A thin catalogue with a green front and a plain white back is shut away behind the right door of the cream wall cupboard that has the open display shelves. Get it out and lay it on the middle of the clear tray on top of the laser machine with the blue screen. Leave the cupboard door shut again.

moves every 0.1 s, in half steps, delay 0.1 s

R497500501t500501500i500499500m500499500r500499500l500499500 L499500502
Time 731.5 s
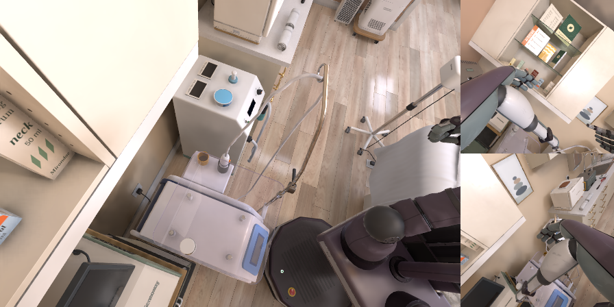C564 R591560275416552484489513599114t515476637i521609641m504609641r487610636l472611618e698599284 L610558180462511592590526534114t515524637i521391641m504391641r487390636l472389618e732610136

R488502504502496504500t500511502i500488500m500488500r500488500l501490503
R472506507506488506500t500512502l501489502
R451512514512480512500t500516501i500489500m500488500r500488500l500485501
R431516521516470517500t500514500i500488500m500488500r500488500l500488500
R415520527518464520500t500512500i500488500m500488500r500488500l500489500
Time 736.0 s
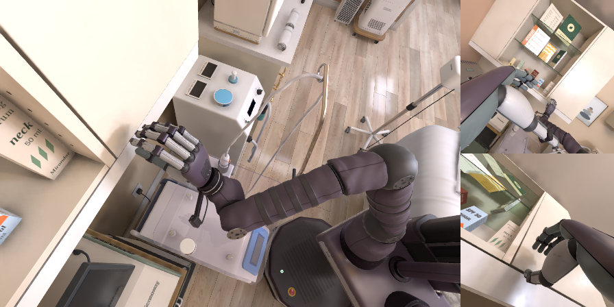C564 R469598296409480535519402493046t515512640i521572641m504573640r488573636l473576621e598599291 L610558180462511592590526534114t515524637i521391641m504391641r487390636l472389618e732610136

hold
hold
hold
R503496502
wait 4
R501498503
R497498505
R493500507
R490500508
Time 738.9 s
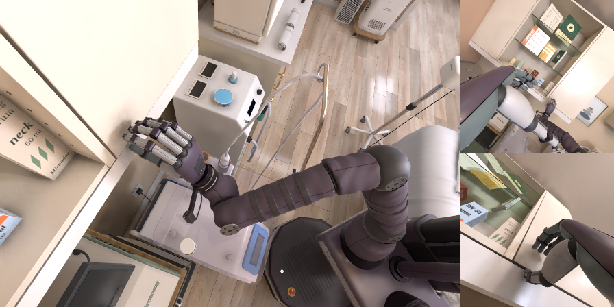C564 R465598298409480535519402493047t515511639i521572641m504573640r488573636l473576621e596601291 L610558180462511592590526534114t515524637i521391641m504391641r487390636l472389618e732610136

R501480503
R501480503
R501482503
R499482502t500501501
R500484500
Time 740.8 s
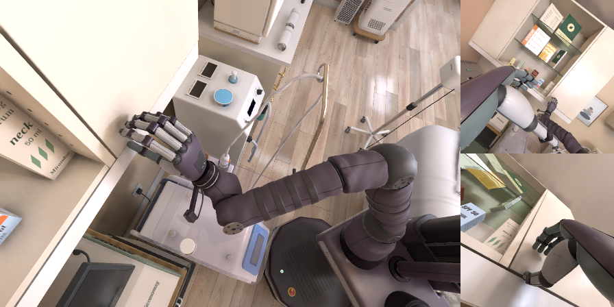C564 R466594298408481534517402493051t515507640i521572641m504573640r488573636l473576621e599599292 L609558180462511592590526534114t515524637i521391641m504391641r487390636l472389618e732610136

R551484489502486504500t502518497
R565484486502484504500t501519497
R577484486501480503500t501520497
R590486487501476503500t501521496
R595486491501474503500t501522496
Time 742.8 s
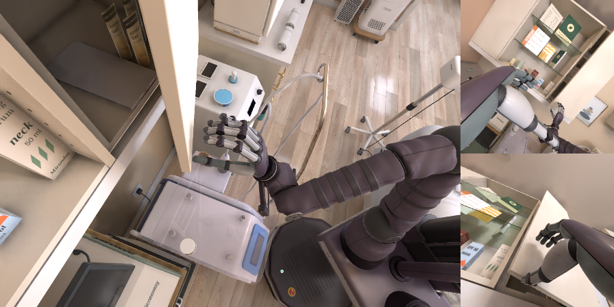C564 R500595291402483512517401501097t514494643i521607641m504606641r487602636l472609619e629587297 L610558180462511592590526534114t515524637i521391641m504391641r487390636l472389618e732610136

R540496428486538470500t501482494m500504499r500508500l500502499
R532492426486540470500t501487496
R517490426486540470500
R495490424486540470500
R475488423484540469500
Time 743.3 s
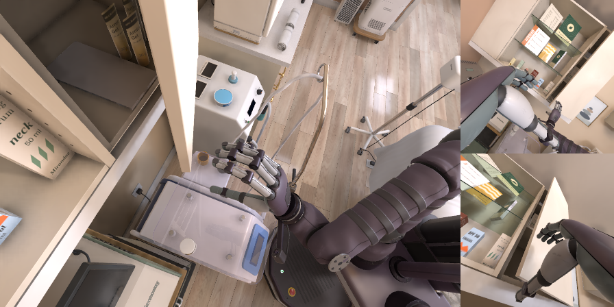C564 R506595278408504538499400509114t515476637i521610640m504610640r487610636l472611618e633586295 L610558180462511592590526534114t515524637i521391641m504391641r487390636l472389618e732610136

R454488427484540469500
R436488437486540470500
R418488459486538470500
R402488487485538472500
R390488519485538472500
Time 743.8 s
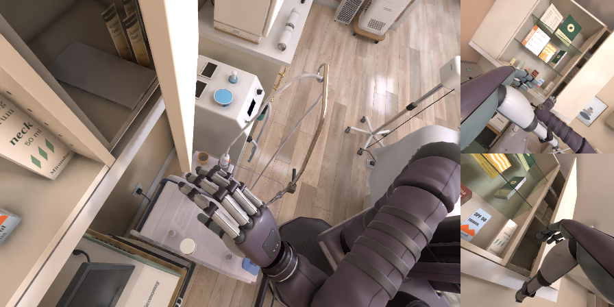C564 R493593268425528560482404522114t515476637i521610640m504610640r487610636l472611618e612590285 L610558180462511592590526534114t515524637i521391641m504391641r487390636l472389618e732610136

R386490545486536473500
R417492562489530477500
R462492566492520483500
R520492555496508491500
R566492541498496496500
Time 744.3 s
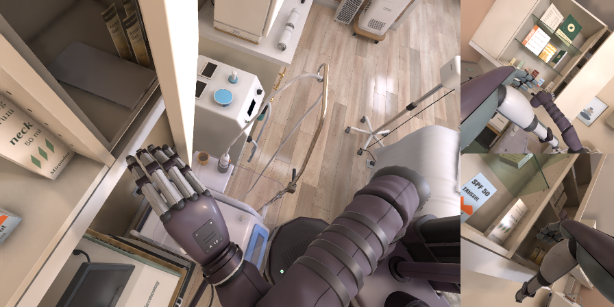C564 R480593278444544570473410534114t515476637i521610640m504610640r487610636l472611618e598597279 L610558180462511592590526534114t515524637i521391641m504391641r487390636l472389618e732610136

R603494528500488500500
R624496527499482502500
R634498526499480502500
R637498526498478499500
R636500530498478499500
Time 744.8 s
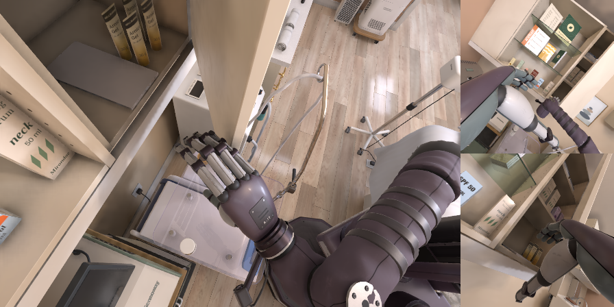C564 R502593282436543563469410530114t515476637i521610640m504610640r487610636l472611618e623587291 L610558180462511592590526534114t515524637i521391641m504391641r487390636l472389618e732610136

R635500536498478499500
R634500545498478499500e679500542
R630500552498478499500
R627498557498478499500
R619500562498478499500
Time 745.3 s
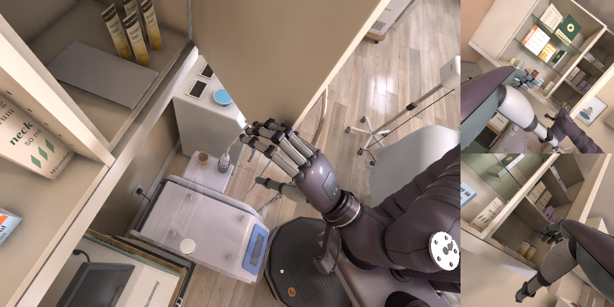C564 R528593290426543552465410525114t515476637i521610640m504610640r487610636l472611618e658588300 L610558180462511592590526534114t515524637i521391641m504391641r487390636l472389618e732610136

R608500562498480499500
R596500562498482499500l500498501
R584500559499484497500l500500501
R565500554500484500500
R506504536502484501500
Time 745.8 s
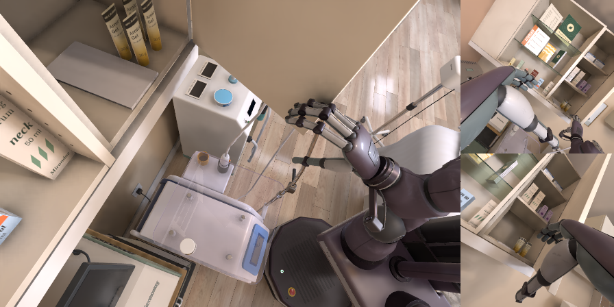C564 R547593302421544542461410520114t515475637i521610640m504610640r487610636l472611618e686600307 L610558180462511592590526534114t515524637i521391641m504391641r487390636l472389618e732610136

R440510517501484503500e466494521
R384514501502484504500e408462516
R363516493501484506500l500502499
R379512491503488507500
R404510492503490507500
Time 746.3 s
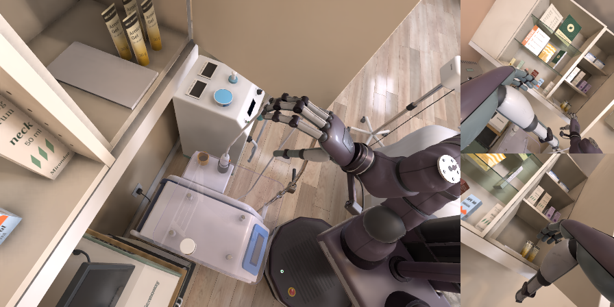C564 R529595303415541534462409515114t515475637i521610640m504610640r487610636l472611618e673595309 L610558180462511592590526534114t515524637i521391641m504391641r487390636l472389618e732610136

R442506495
R472502497
hold
hold
hold
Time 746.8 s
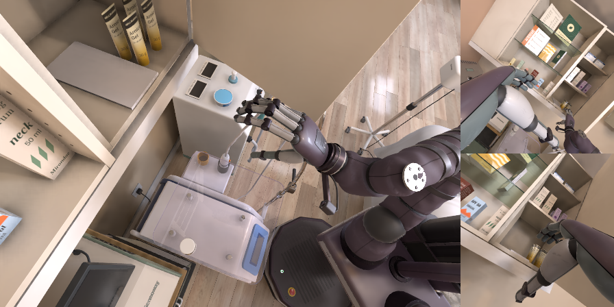C564 R522596302414539532463408513114t515475637i521610640m504610640r487610636l472611618e666593309 L610558180462511592590526534114t515524637i521391641m504391641r487390636l472389618e732610136

hold
hold
hold
R497500501
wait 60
R480506509
R459514521
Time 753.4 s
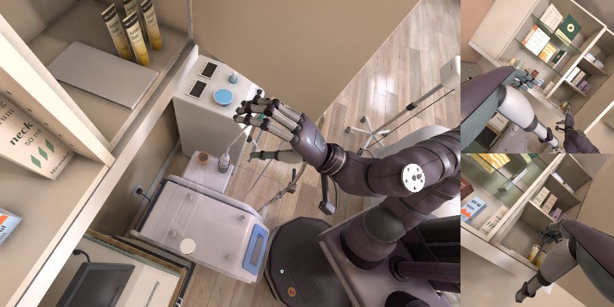C564 R521596302414539532463408513114t515475637i521610640m504610640r487610636l472611618e665593309 L610558180462511592590526534114t515524637i521391641m504391641r487390636l472389618e732610136

R427526535499500502500
R406532545501500503500
R392536553500500504500
R388536556
R388536556501500506500
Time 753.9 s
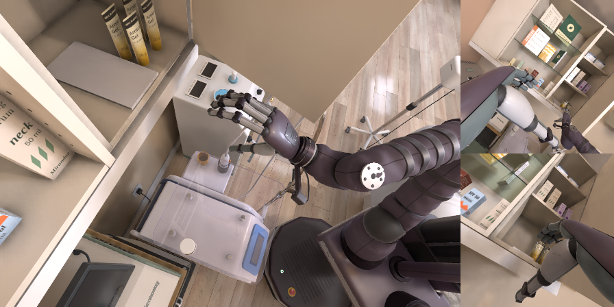C564 R505601310413538532464408513114t515475637i521610640m504610640r487610636l472611618e649589305 L610558180462511592590526534114t515524637i521391641m504391641r487390636l472389618e732610136

R389534554
R393530551
R396522546
R403516543
R405508540
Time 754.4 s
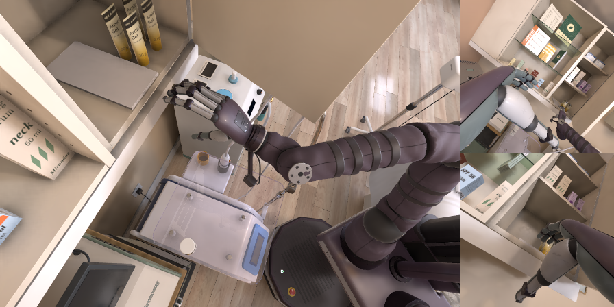C564 R483607320413537532466407513114t515475637i521610640m504610640r487610636l472611618e627588298 L610558180462511592590526534114t515524637i521391641m504391641r487390636l472389618e732610136

R409504538
R412502535
R424502531
R440500524
R464498516
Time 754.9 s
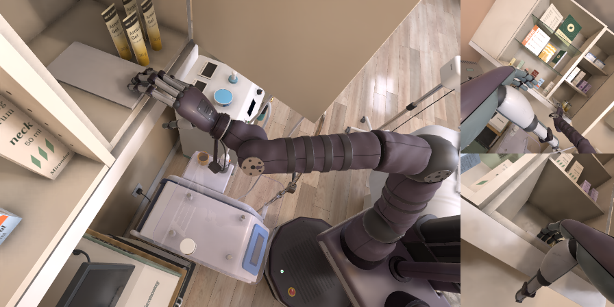C564 R465609328413537532465407513114t515475637i521610640m504610640r487610636l472611618e609593292 L610558180462511592590526534114t515524637i521391641m504391641r487390636l472389618e732610136

hold
hold
hold
hold
hold
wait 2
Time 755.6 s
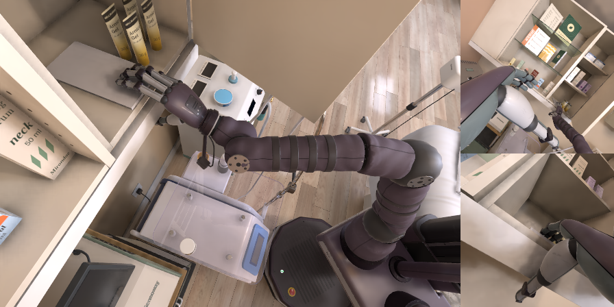C564 R461609329413536532466407513114t515475637i521610640m504610640r487610636l472611618e606594291 L610558180462511592590526534114t515524637i521391641m504391641r487390636l472389618e732610136

R504496498
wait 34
R495506504503500499500
R489516510506500499500
R488524509
R493526507
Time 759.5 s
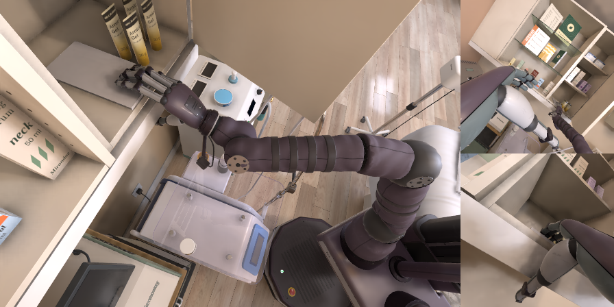C564 R460610329413536533466407511114t515475637i521610640m504610640r487610636l472611618e604595291 L610558180462511592590526534114t515524637i521391641m504391641r487390636l472389618e732610136

R499526502
R502530501i500497501
R499528502i500495502m500495501
Ri499493502m500493501r500497500
R500522500i499490503m500491502r500495501l500498501
